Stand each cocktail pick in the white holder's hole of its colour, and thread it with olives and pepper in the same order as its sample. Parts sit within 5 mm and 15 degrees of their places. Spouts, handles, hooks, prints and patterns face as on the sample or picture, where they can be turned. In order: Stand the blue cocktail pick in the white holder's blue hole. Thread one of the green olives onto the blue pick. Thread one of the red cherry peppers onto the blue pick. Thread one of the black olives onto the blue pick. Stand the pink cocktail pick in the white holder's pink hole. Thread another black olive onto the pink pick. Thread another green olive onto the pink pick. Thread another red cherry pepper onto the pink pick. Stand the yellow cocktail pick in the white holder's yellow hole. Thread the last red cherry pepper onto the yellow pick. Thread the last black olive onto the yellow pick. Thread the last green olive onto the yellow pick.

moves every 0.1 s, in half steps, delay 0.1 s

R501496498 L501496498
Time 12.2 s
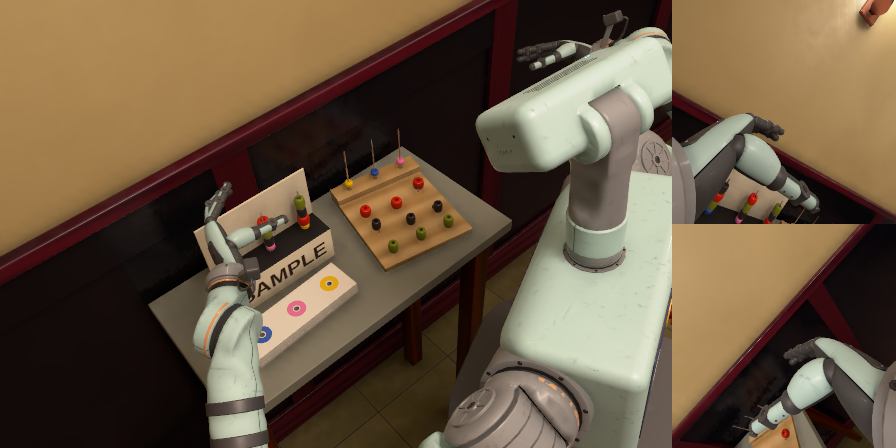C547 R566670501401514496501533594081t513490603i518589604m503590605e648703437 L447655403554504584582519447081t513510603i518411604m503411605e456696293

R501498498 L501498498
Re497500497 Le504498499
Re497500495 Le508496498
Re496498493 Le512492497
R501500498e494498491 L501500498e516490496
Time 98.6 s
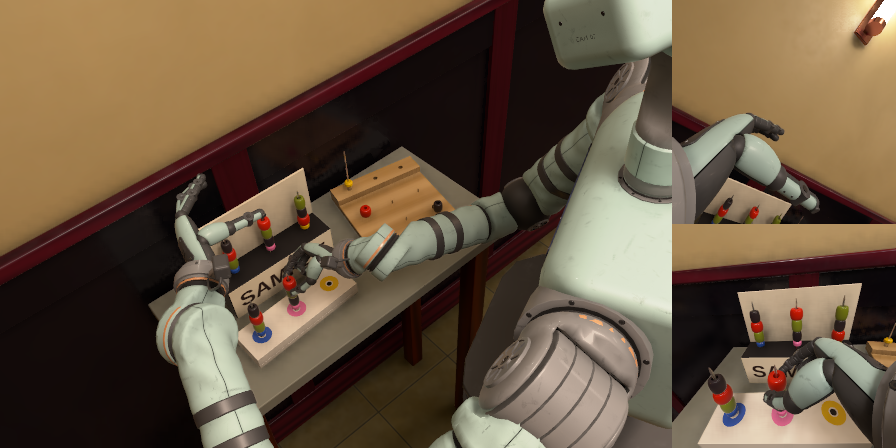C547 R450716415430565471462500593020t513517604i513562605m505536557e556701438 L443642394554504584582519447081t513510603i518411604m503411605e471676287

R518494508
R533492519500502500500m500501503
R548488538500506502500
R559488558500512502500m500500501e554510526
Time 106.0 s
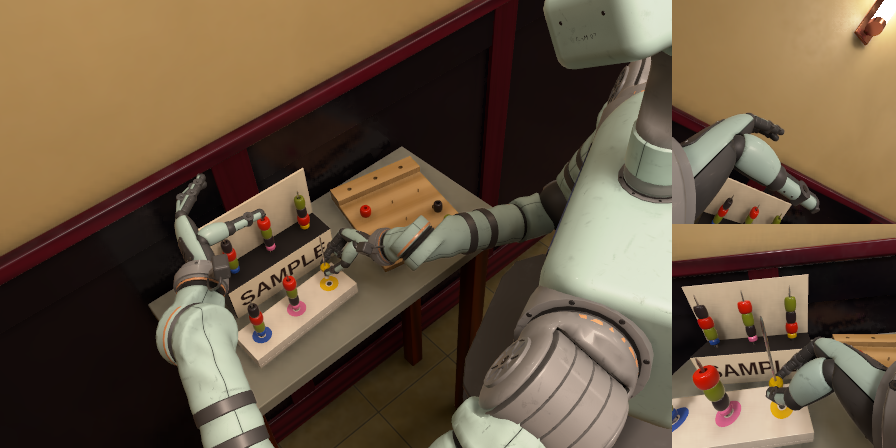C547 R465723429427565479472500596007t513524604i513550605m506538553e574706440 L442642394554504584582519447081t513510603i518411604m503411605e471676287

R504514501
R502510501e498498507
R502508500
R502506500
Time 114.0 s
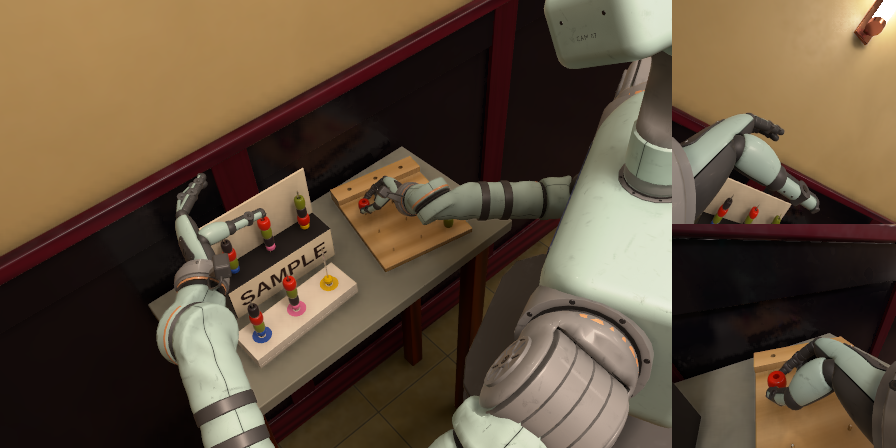C547 R483726473425566508511500599009t513524604i513554605m506537556e587705446 L443642394554504584582519447081t513510603i518411604m503411605e471676287

R478434443500484502500e480502494
R474440432500480500500m500500498e476502493
R473446428500478500500e472500494
R472450426500476500500e470500493
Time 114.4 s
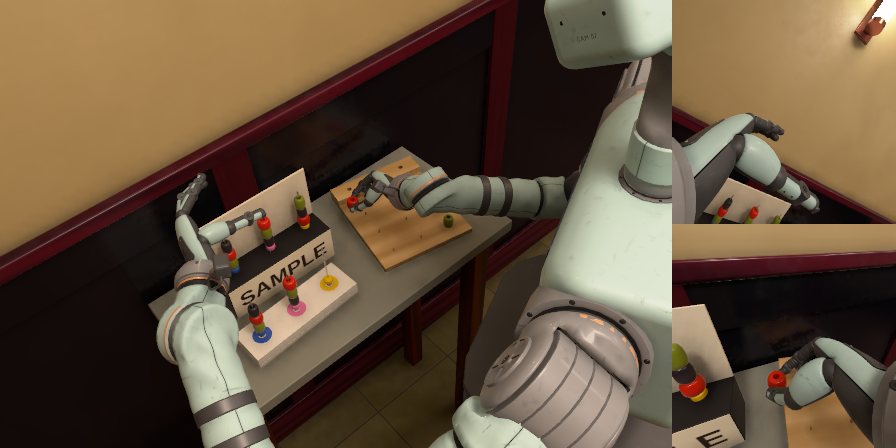C547 R477713459425566498497500600009t513524604i513554605m506537554e582706444 L443642394554504584582519447081t513510603i518411604m503411605e471676287

R471454423500474500500e467500491
R471458423500476500500e462500488
R469462423500478500500e459500483
R472470425499482502500e460500479
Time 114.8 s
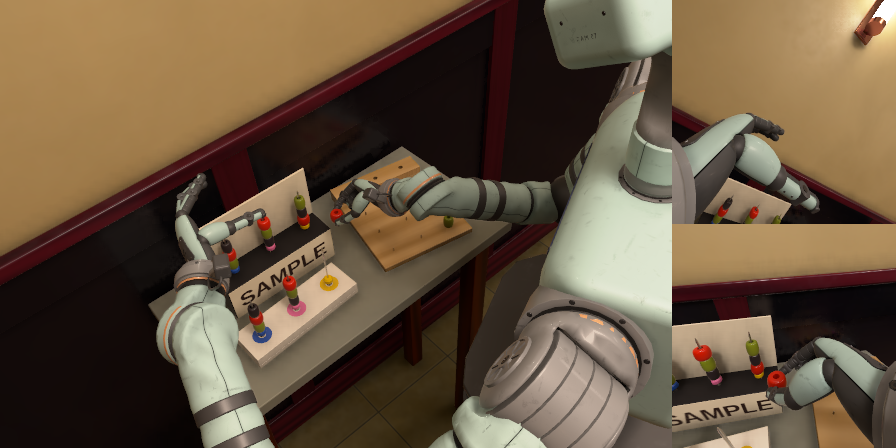C547 R470704441427566484479500598009t513524604i513554605m506537553e574706441 L443642394554504584582519447081t513510603i518411604m503411605e471676287

R475478430499486502500e464498480
R481488447500492500500e470494493
R490496465e477492508
R496498484e488494509
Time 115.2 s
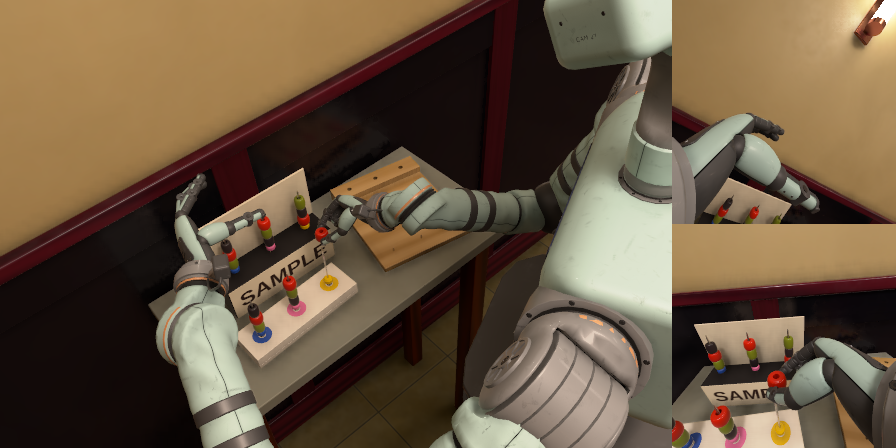C547 R465702429427566480473499596009t513524604i513554605m506537553e567705439 L442642394554504584582519447081t513510603i518411604m503411605e471676287

hold
hold
hold
R504506501
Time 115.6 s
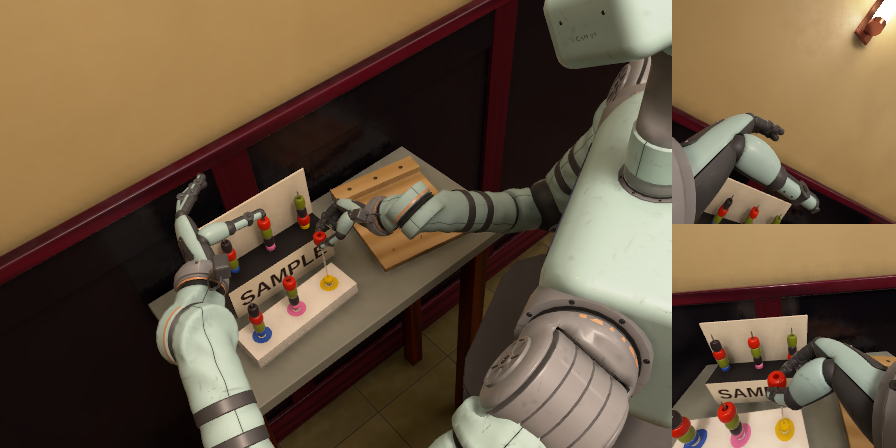C547 R465702428428566480473500596009t513524604i513554605m506537553e567705440 L443642394554504584582519447081t513510603i518411604m503411605e471676287

R504514501
R502518501
R502520501t502515495i502488496m500501499
R504526501
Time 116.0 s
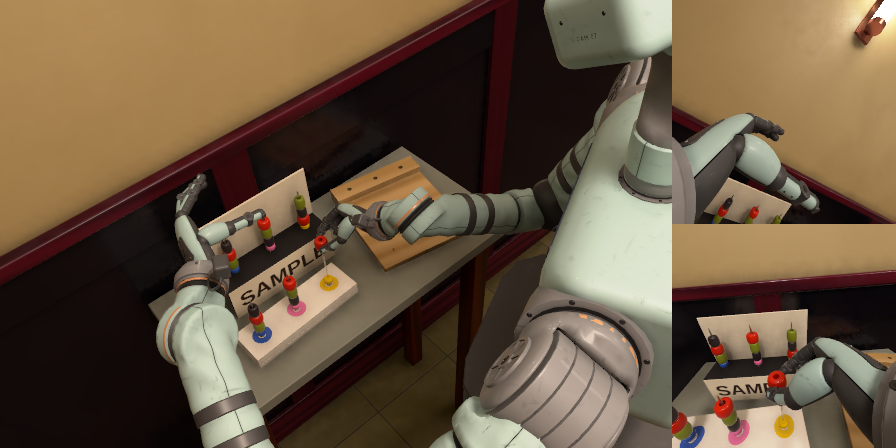C547 R465706429428566480473500596009t513524604i513554605m506537553e569705440 L443642394554504584582519447081t513510603i518411604m503411605e471676287

R504532501
R502538501e509498512
R502544501
R502546501t500513496i502486496
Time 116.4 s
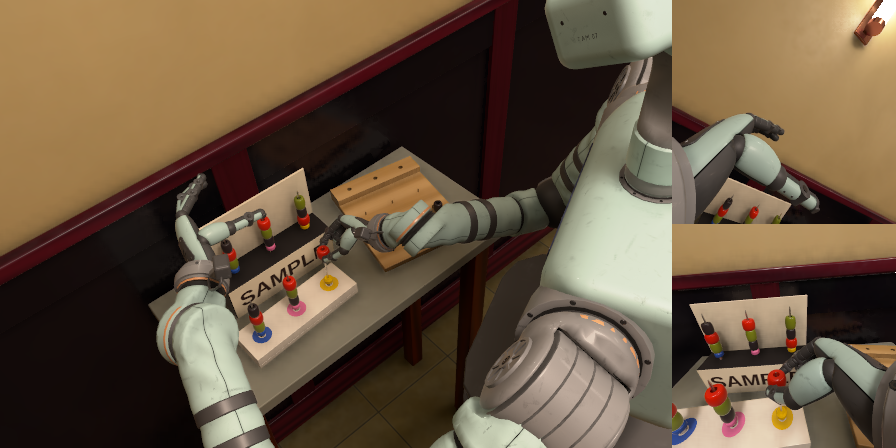C547 R466715428427566480473500596008t515525604i513554605m506538552e571705442 L443642394554504584582519447081t513510603i518411604m503411605e471676287

R502546501
R502544500
R502542500e504500507
R502532501
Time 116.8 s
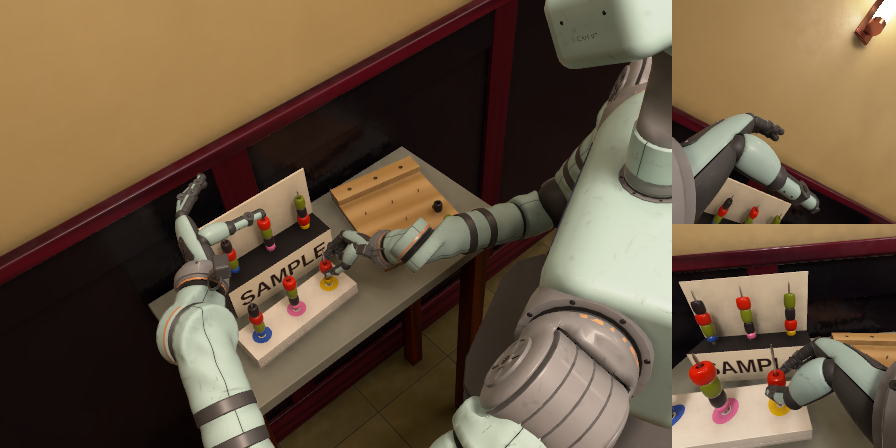C547 R465725429427566480473500596008t515525604i514554605m506538552e573705442 L443642394554504584582519447081t513510603i518411604m503411605e471676287

R502520501
R502508500
R502502500
hold
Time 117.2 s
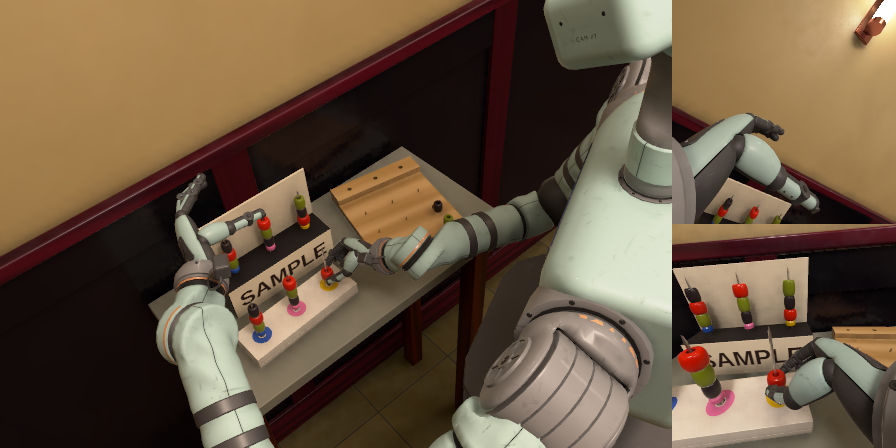C547 R466728429427566480473500596008t515525604i514554605m506538552e573705442 L443642394554504584582519447081t513510603i518411604m503411605e471676287

hold
R502496501t499510498i501489497
Rt500503499i500496499
R500496500t500499500i500501500
Ri500502500
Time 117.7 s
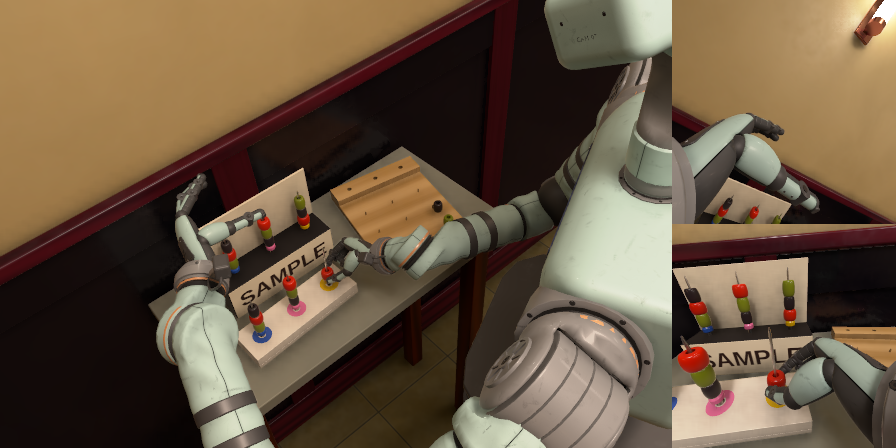C547 R466728429428566480473500596010t515524604i514555605m506538552e573705442 L443642394554504584582519447081t513510603i518411604m503411605e471676287

R502496500t500499500i500502500
Rt500498500i500502500
Rt500494500i500505500m500500502
Rt499493500i500506500m500499505
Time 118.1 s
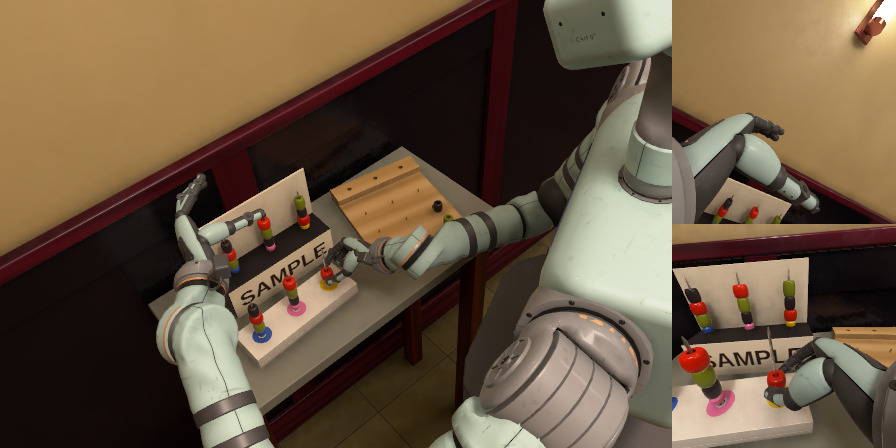C547 R465727429428566480473500596013t515522604i514558605m506538552e573705442 L443642394554504584582519447081t513510603i518411604m503411605e471676287

R513494503i499505500
R527490510t498496500m500500505
R548486519500508500500m499500505
R569484531500518500500e558508494
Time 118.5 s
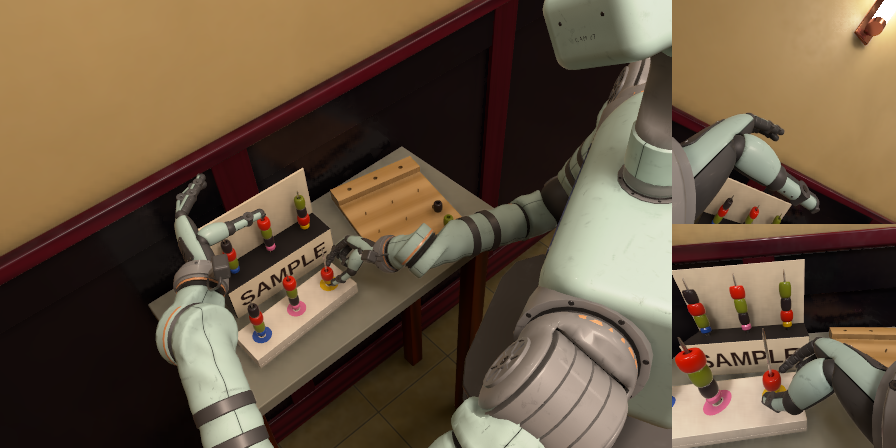C547 R469726430427566480474500596022t514516604i513563605m506537558e578706442 L442642394554504584582519447081t513510603i518411604m503411605e471676287

R577486537500526500500m500499503e562508483
R573490540500532500500e557510470
R567494538500536500500
R562498535500536500500e542514436
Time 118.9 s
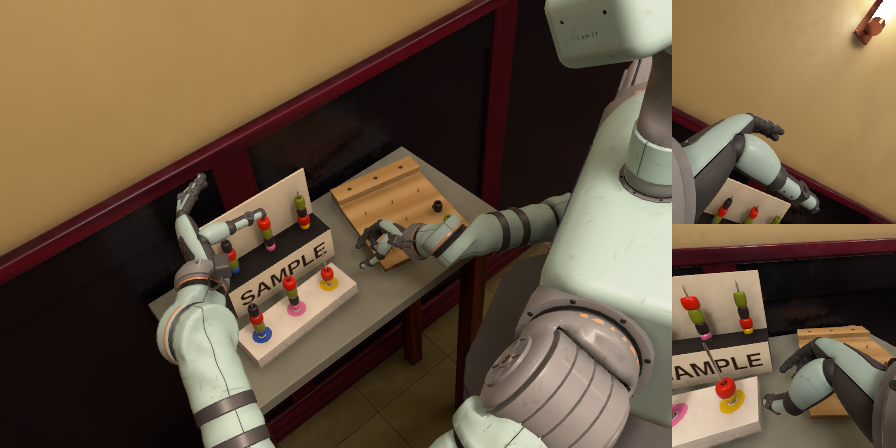C547 R485724439425566495494500600022t513515604i513563605m505536562e591708436 L443642394554504584582519447081t513510603i518411604m503411605e471676287

R557498534500536500500e535512430
R557500532501536498500e527508440
R557502532501536498500e519504450
R555500532500538500500e516502455
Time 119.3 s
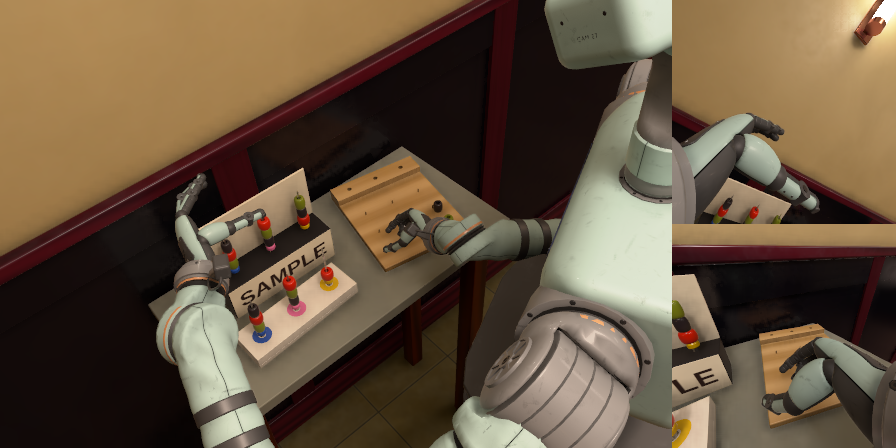C547 R498724446427567515520501598022t513515604i513563605m506536562e598710424 L443642394554504584582519447081t513510603i518411604m503411605e471676287

R553500535500538500500
R554502536502536500500
R558504537501536498500
R563504539500536498500e511498469
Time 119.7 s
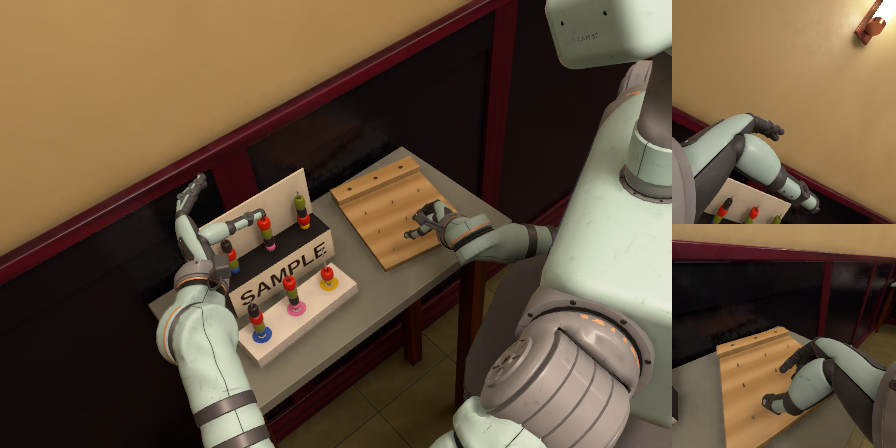C547 R510725455434567534546500589022t513515604i513563605m506536562e601710415 L443642394554504584582519447081t513510603i518411604m503411605e471676287

R564506544500534500500e513496478
R565506548500530500500e515496484
R551508543500522500500e513496495
R531510534502512500500
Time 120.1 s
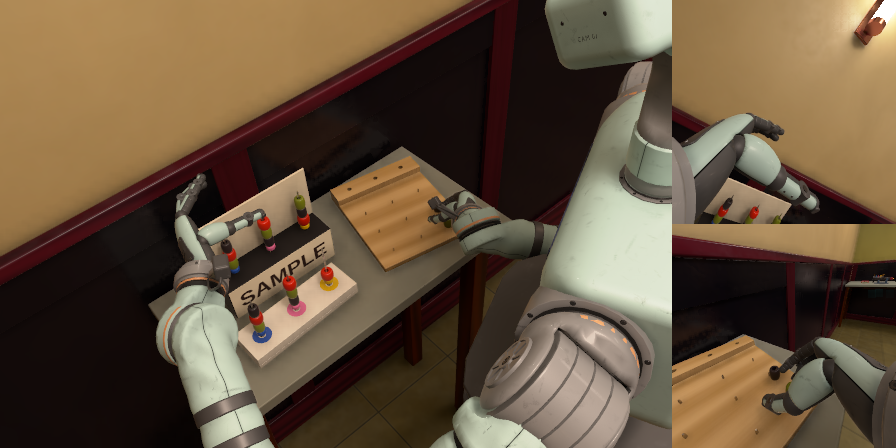C547 R524727465444568548565501576022t513515604i513563605m506536562e605709412 L443642394554504584582519447081t513510603i518411604m503411605e471676287

R515508519
hold
hold
hold
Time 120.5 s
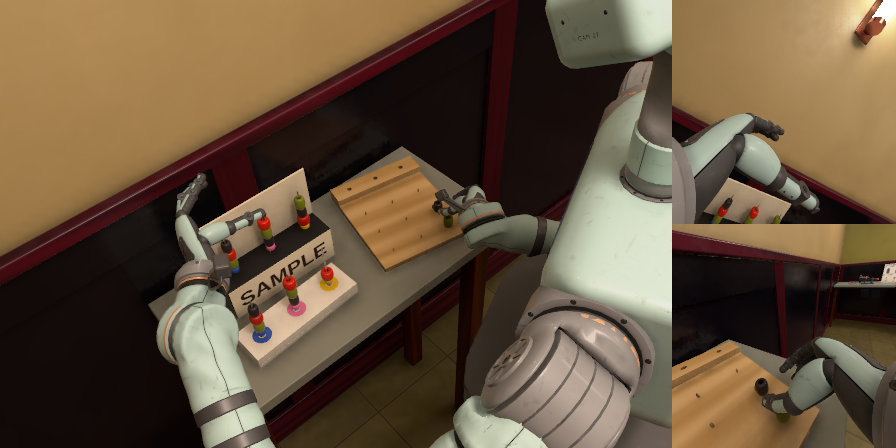C547 R526729469446567550568500573022t513515604i513563605m506536562e605709412 L443642394554504584582519447081t513510603i518411604m503411605e471676287

hold
R498506509
R492514516
R486520520
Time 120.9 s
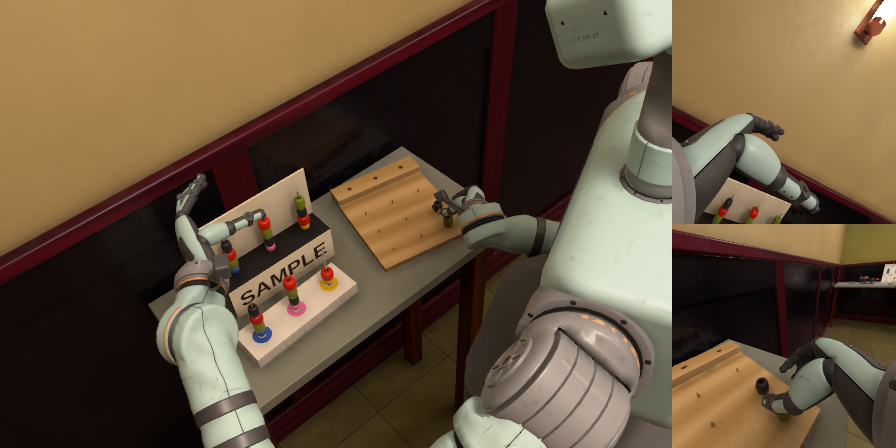C547 R525730470446567550568500573022t513515604i513563605m506536562e604709414 L443642394554504584582519447081t513510603i518411604m503411605e471676287

R483522523
R488518517
R492512510
R497504505
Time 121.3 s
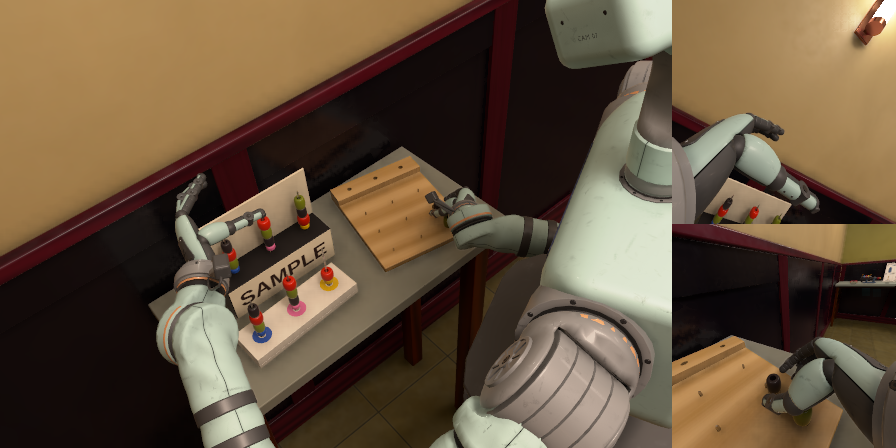C547 R522735474446567550568500573022t513515604i513563605m506536562e601710417 L442642394554504584582519447081t513510603i518411604m503411605e471676287

hold
hold
hold
Rt500503500i500497500
Rt500505500i500495500
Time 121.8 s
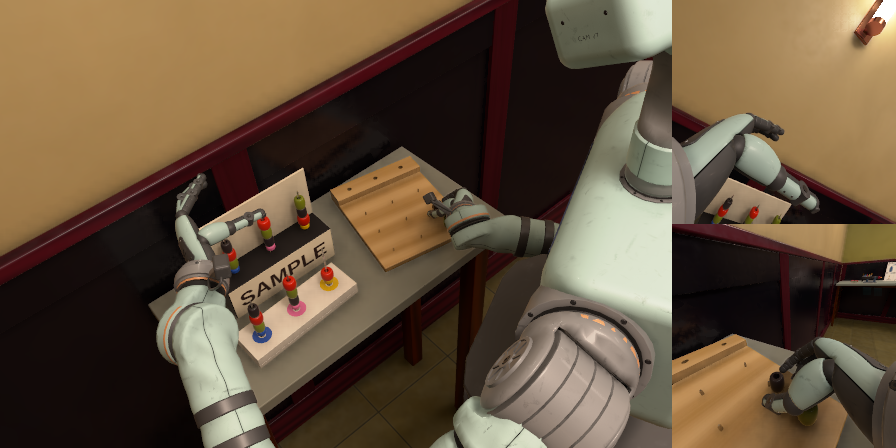C547 R522735474446567550568500573022t513515604i513563605m506536562e601710417 L443642394554504584582519447081t513510603i518411604m503411605e471676287

Ri500495500
Rt500504500i500494500
Rt500504500i500494500
Rt500504500i500494500
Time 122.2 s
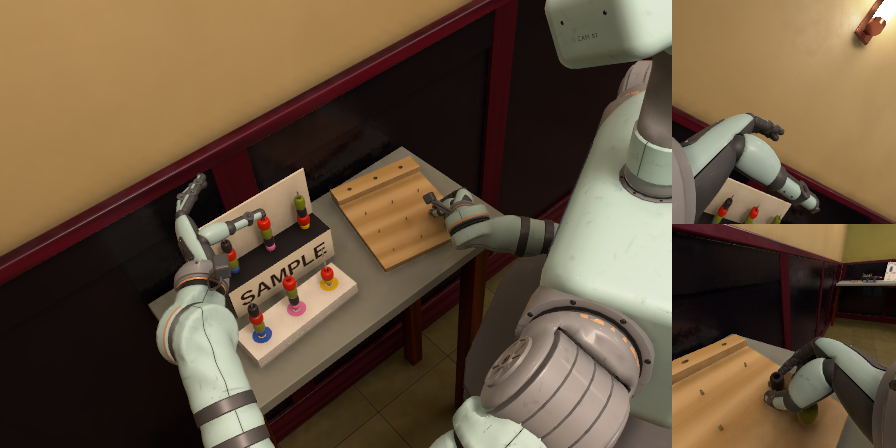C547 R522735474446567550568500573013t513520604i513556606m506536562e601710417 L443642394554504584582519447081t513510603i518411604m503411605e471676287

Rt500504500i500494500
Rt500504500i501494500
Rt500504500i501494500
Rt500504499i501494498
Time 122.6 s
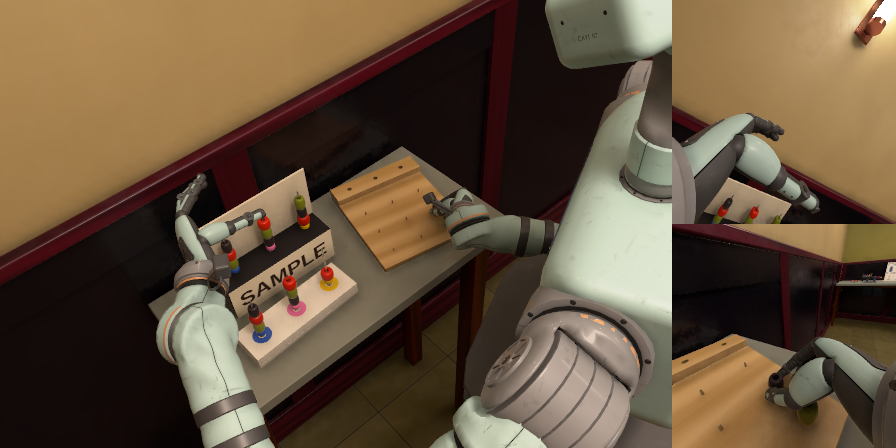C547 R521735474446567550568500573008t513523605i513551606m506536562e601710417 L443642394554504584582519447081t513510603i518411604m503411605e471676287

Rt500510497i501490496m500500498
Rt501515495i502486494m500500497
R502496500
R502482500t501516495i502486495m500500497
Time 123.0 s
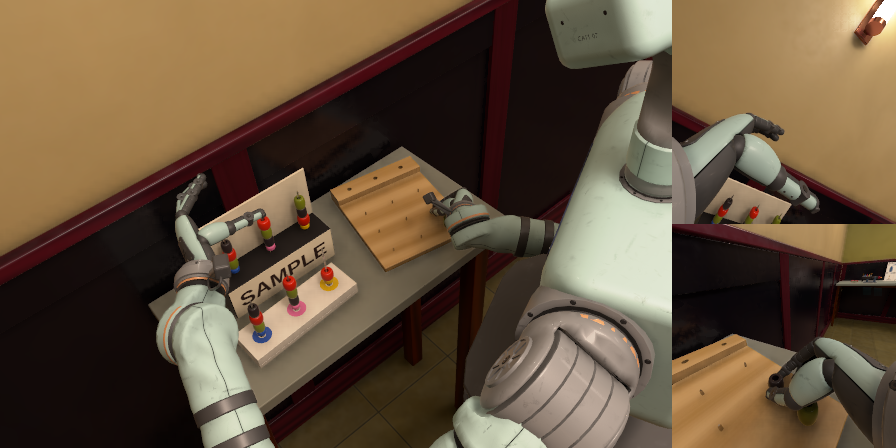C547 R521735474446567550568500573006t513524604i513549605m506536560e601710417 L443642394554504584582519447081t513510603i518411604m503411605e471676287

R500466498500498500500m500500497e497502503
R487448487500492500500e493502504
R471432474500486500500e484502500
R454434462500476500500m500500497e479502505
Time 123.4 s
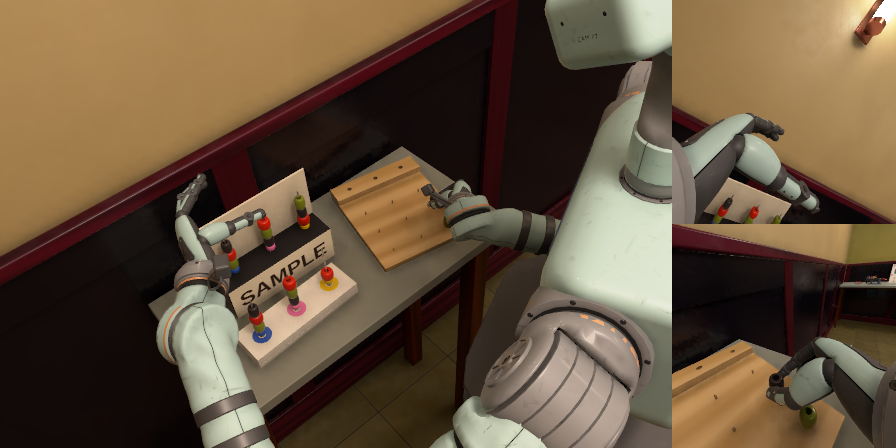C547 R518725471443568547563500577006t513525604i513549605m506537557e599710417 L443642394554504584582519447081t513510603i518411604m503411605e471676287

R441444452500468500500e479502513
R441454452500464500500e480502519
R446462453500464500500m500501498e483502523
R447466457500462502500e482500527
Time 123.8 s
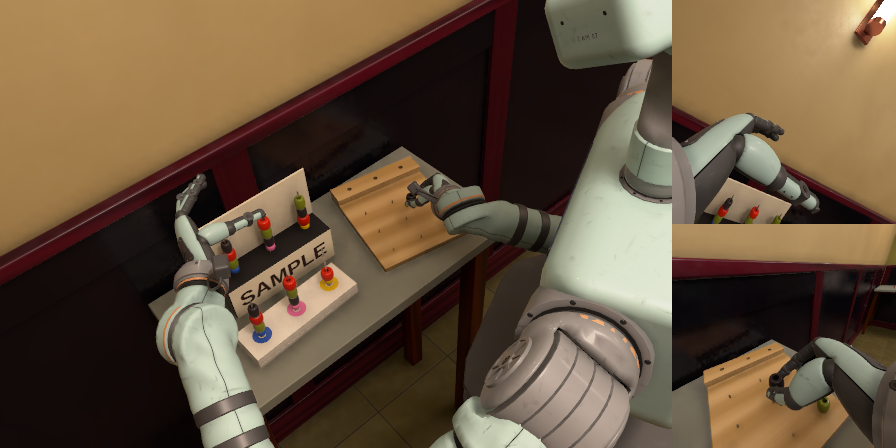C547 R504715460434568531542499591006t513525604i513549605m506537554e594711420 L442642394554504584582519447081t513510603i518411604m503411605e471676287

R447468459500462502500e480500529
R449470459498464500500e476498530
R449472459498464500500e472498531
R447472459500462502500e469496534
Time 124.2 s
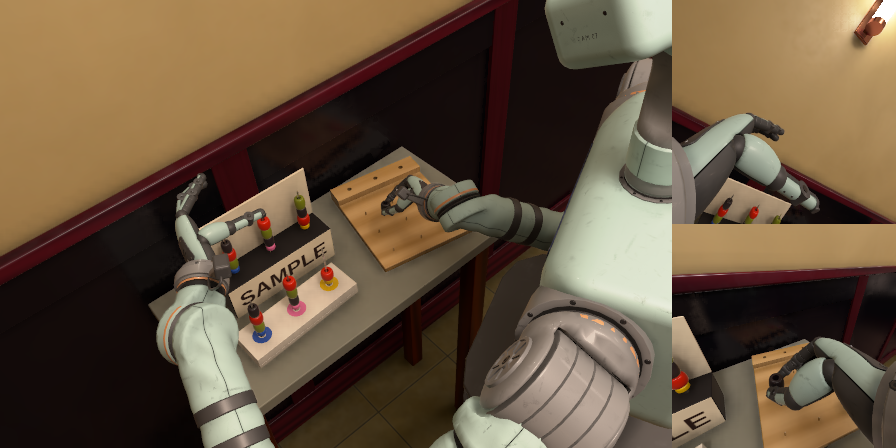C547 R492708450427568511515500599006t513525604i513549605m506538553e588710427 L443642394554504584582519447081t513510603i518411604m503411605e471676287

R444474456500462502500e464492548
R439476453500464500500e453486554
R437478449498464500500e445484544
R432480446498466500500e441486527
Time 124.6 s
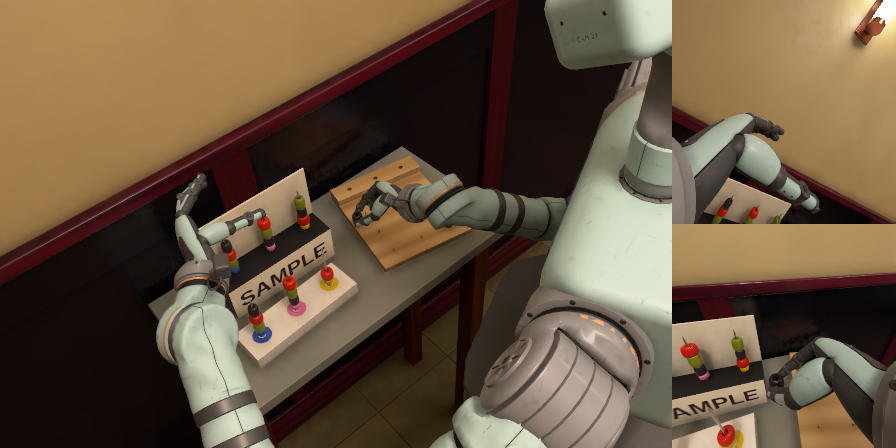C547 R478703439427568491487499599006t513525604i513549605m506538553e578708436 L443642394554504584582519447081t513510603i518411604m503411605e471676287

R432484446500472500500e438484515
R448490455500482500500e448482516
R468496471498492500500e463484519
R485498487e479492513
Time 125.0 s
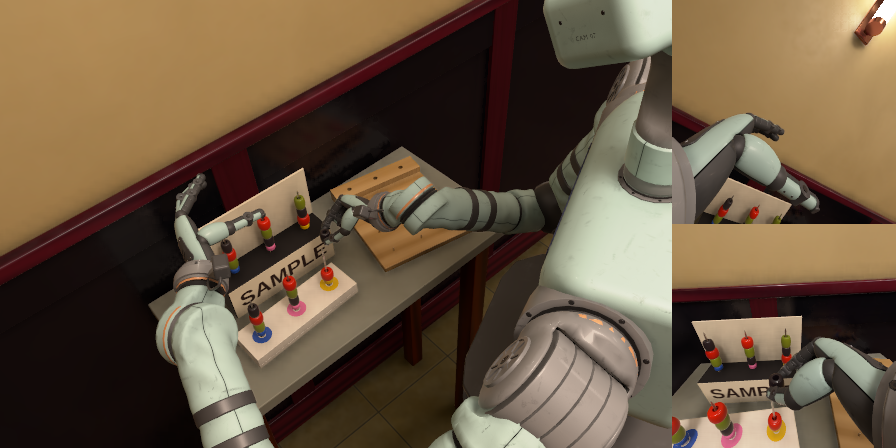C547 R466702429429568480473500596006t513525604i513549605m506538553e566704439 L442642394554504584582519447081t513510603i518411604m503411605e471676287

hold
hold
hold
hold
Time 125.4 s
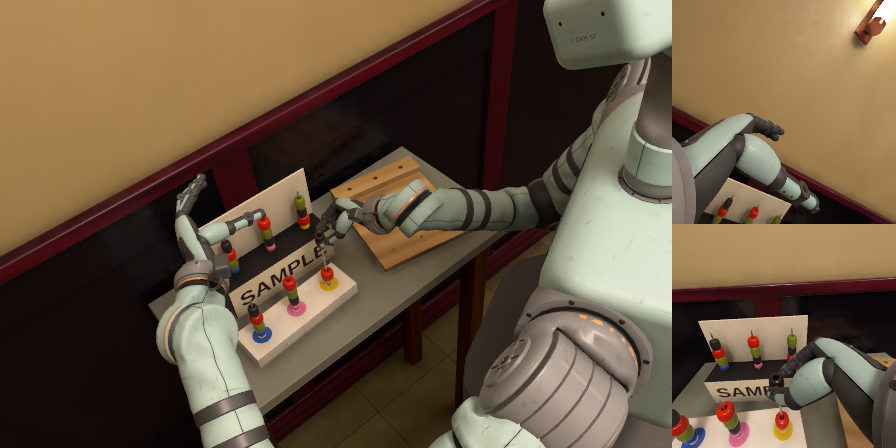C547 R465702428429568480473500596006t513525604i513549605m506538553e565704440 L443642394554504584582519447081t513510603i518411604m503411605e471676287

hold
R503504503t502515496
R503514503
R503518503
R503518503
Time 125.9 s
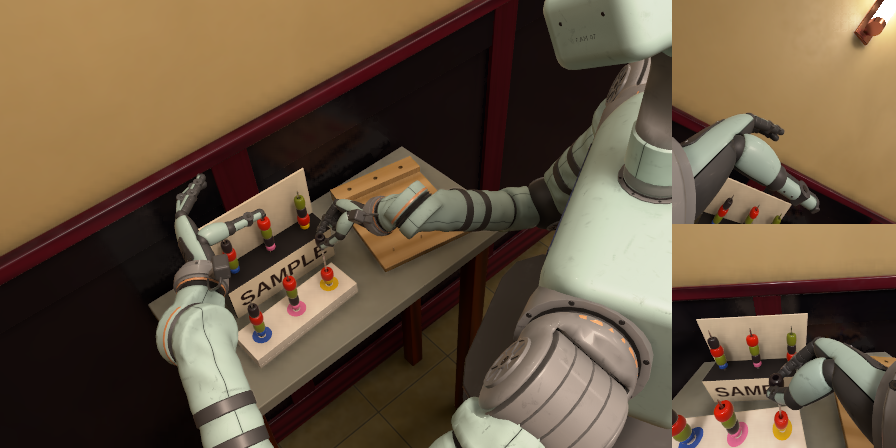C547 R465704429429568480473500596006t513525604i513549605m506538553e567704441 L443642394554504584582519447081t513510603i518411604m503411605e471676287

R502524501
R502532500
R502540500e511498512
R502544501e510496514
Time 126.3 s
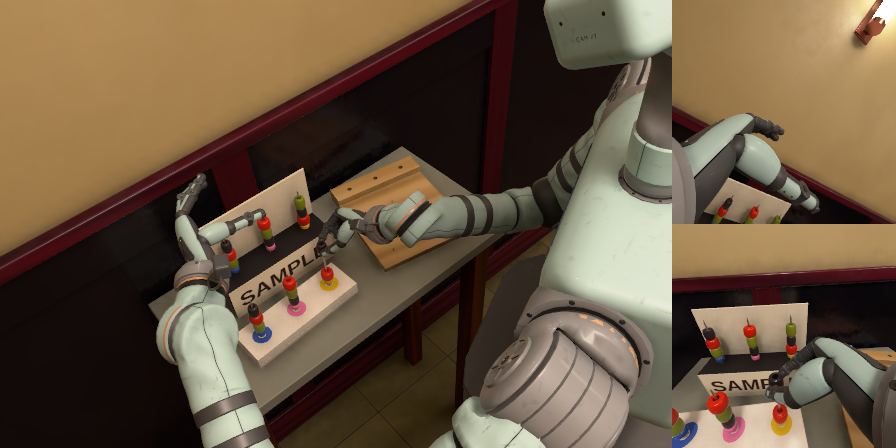C547 R465711429429568480473500596006t514525605i513549605m506538553e569704442 L443642394554504584582519447081t513510603i518411604m503411605e471676287

R502544501
R502542501
R502532500
R502520500
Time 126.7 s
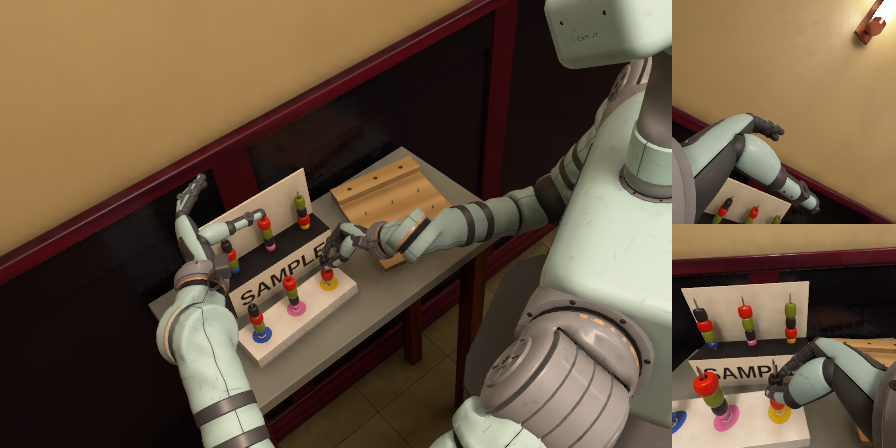C547 R465721429429568480473500596006t515525605i513549605m506538553e571704443 L443642394554504584582519447081t513510603i518411604m503411605e471676287

R502508500
hold
hold
hold
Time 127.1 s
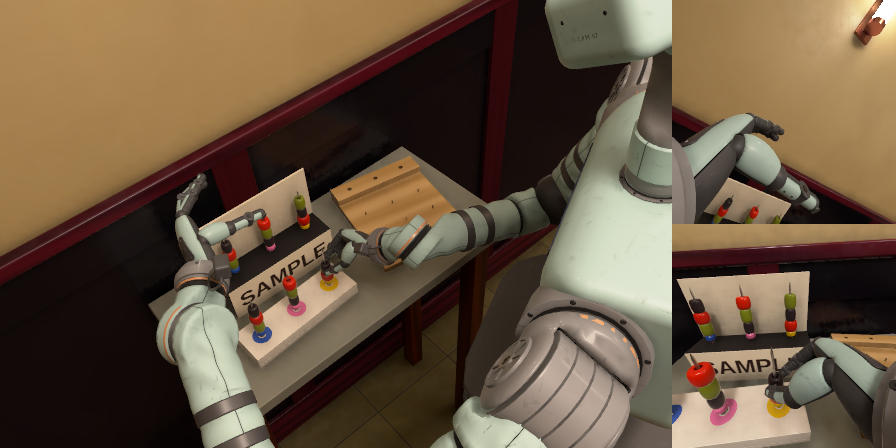C547 R465722429429568480473500596006t515525605i513549605m506538553e571705443 L443642394554504584582519447081t513510603i518411604m503411605e471676287

R500498502t499507498i501493498
R502494501t499500500i500499500
Rt500499500i500501500
Rt500499500i500502500
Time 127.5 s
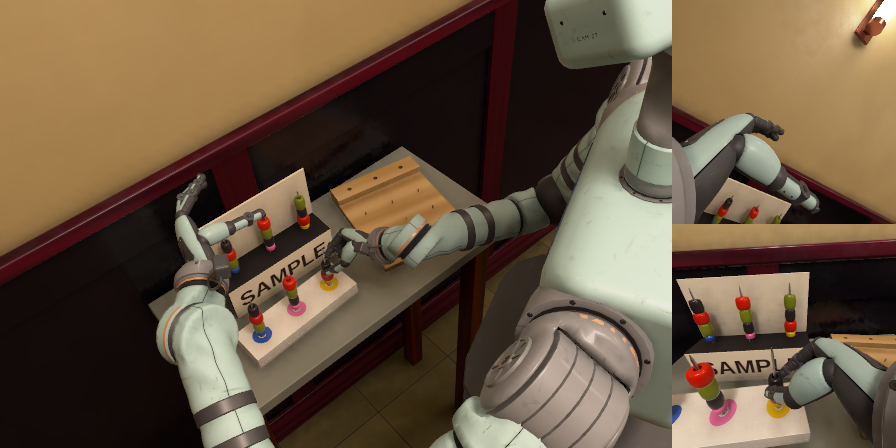C547 R465722429429568480473500596008t515523605i513551606m506538553e571705443 L443642394554504584582519447081t513510603i518411604m503411605e471676287

Rt500499500i500502500
Rt500498500i500502500
Rt499492499i499510499m500500502
Rm500499506
R511494504t499495500i500508500m500500505
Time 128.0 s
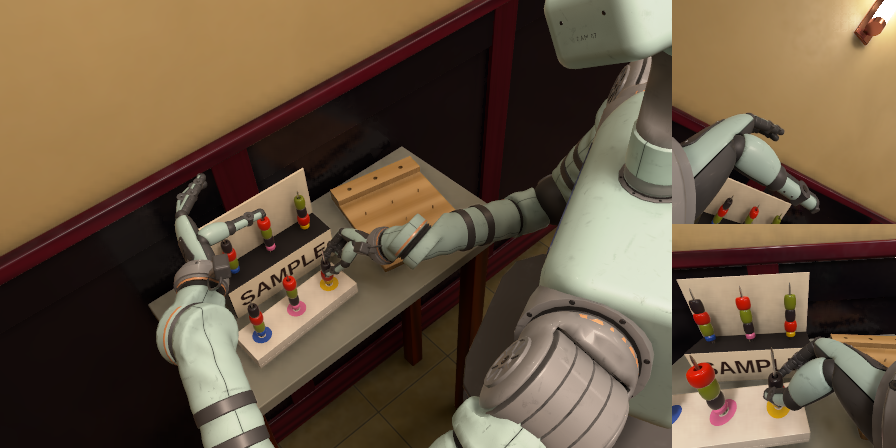C547 R465722429429568480473500596016t515519604i513557605m506538554e571705443 L443642394554504584582519447081t513510603i518411604m503411605e471676287

R524490507t498499500m499500505
R549488517500504500500m499500504e540502513
R574488527500510500500t499501500m500499504e563504514
R590492534500516500500m500500502
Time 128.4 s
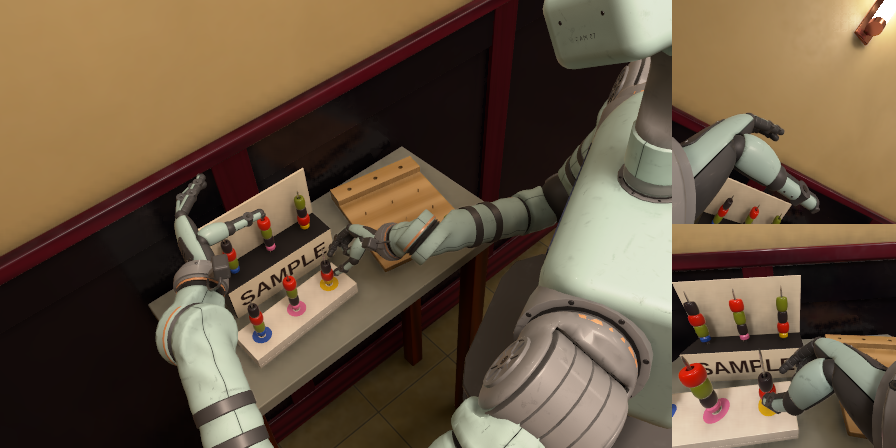C547 R473720432429568481475500597021t513516604i513562605m505537561e580705445 L442642394554504584582519447081t513510603i518411604m503411605e471676287

R598498538500520500500m500500501
R599502542500524500500e587500487
R599506542502528500500e585496484
R596508541502530500500e587498461
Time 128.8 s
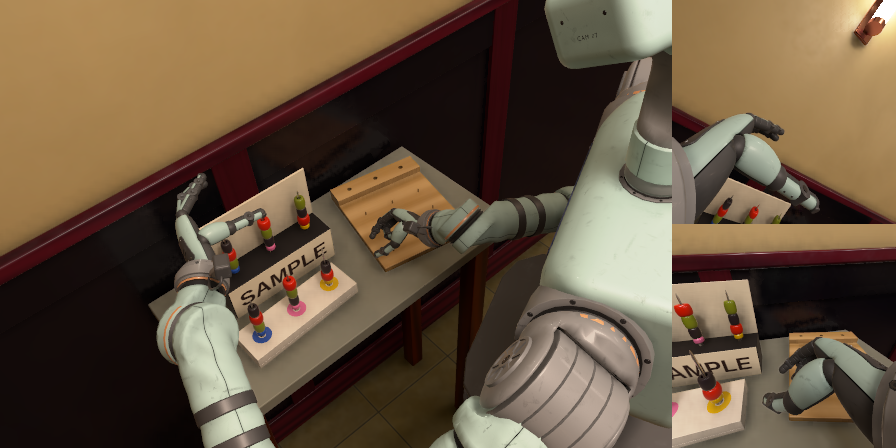C547 R494720441427568493490500600021t513516604i513562605m505537562e600705442 L443642394554504584582519447081t513510603i518411604m503411605e471676287

R596510541500530500500e588496448
R599512542500530500500e587490442
R597514545502528500500e583482441
R593514544502524500500e577476443
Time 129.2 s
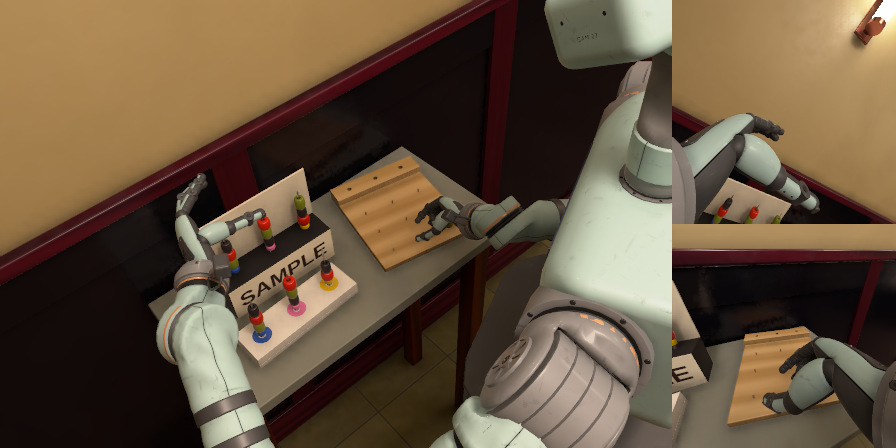C547 R515723451427568508512501599021t513516604i513562605m505537562e619703431 L443642394554504584582519447081t513510603i518411604m503411605e471676287

R588516543502520500500e569472455
R568518537502516500500e551476465
R541518527e530484478
R520512516
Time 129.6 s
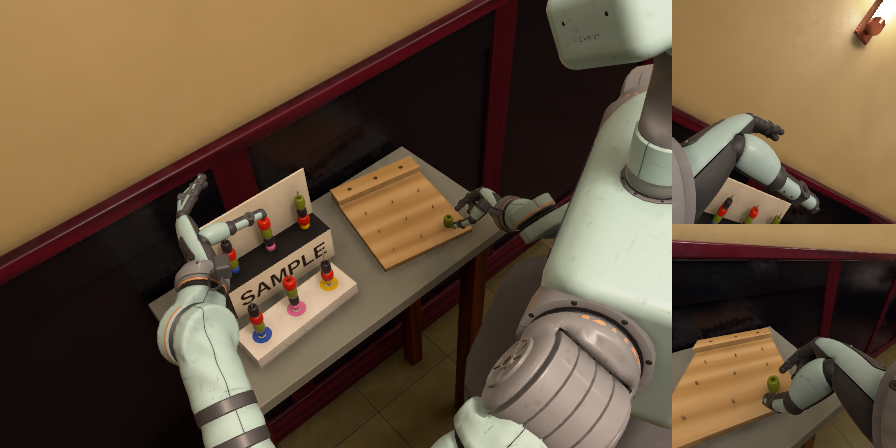C547 R531727459429568518524500597021t513516604i513562605m505537562e631698423 L443642394554504584582519447081t513510603i518411604m503411605e471676287

R508504506500502500500
hold
hold
R498498500
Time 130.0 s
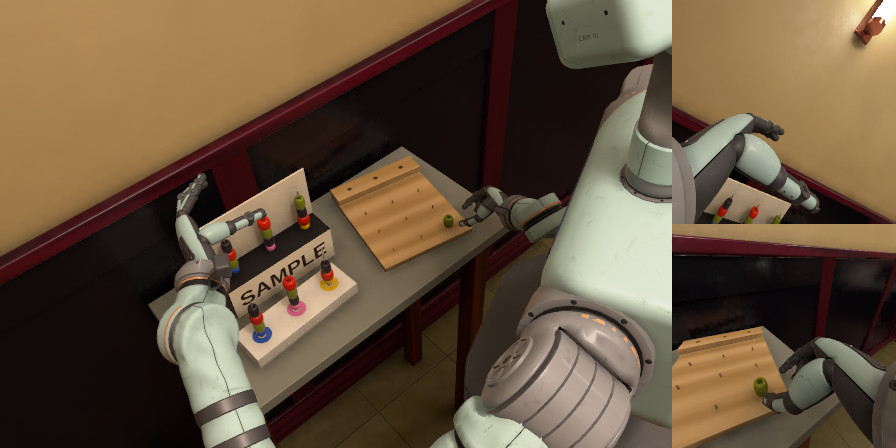C547 R533728461429568519525500597021t513516604i513562605m505537562e632697423 L443642394554504584582519447081t513510603i518411604m503411605e471676287

R492504502
R485512506
R478520509
R474524510
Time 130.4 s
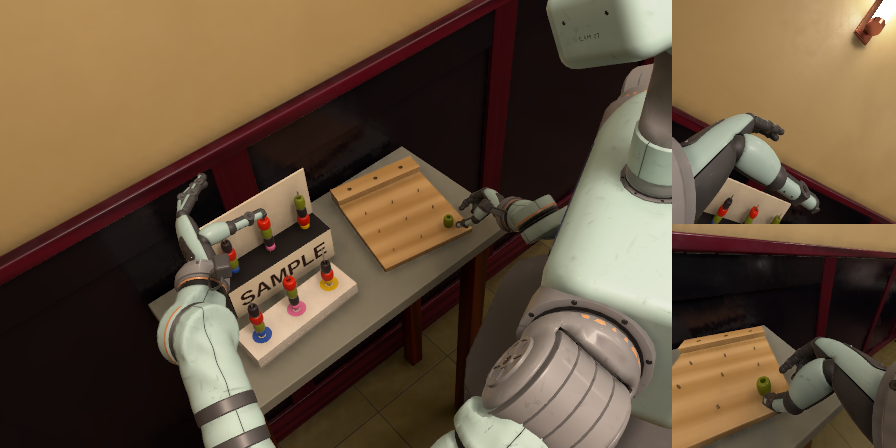C547 R530731462429568519525500597021t513516604i513562605m505537562e628700424 L443642394554504584582519447081t513510603i518411604m503411605e471676287

R480518509
R487510505
R494504501
hold
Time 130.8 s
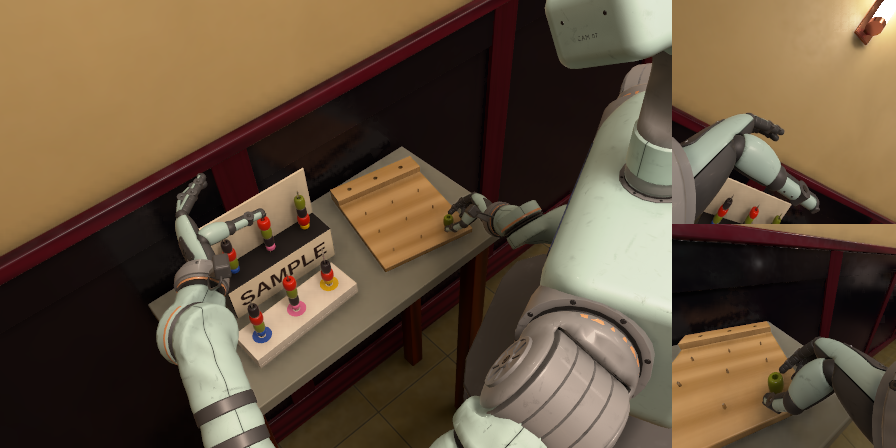C547 R526735464429568519526500597021t513516604i513562605m505537562e624702424 L443642394554504584582519447081t513510603i518411604m503411605e471676287

hold
Rt500503500i500497500
R502498500t500505500i500495500
Ri500495500
Rt500504500i500494500
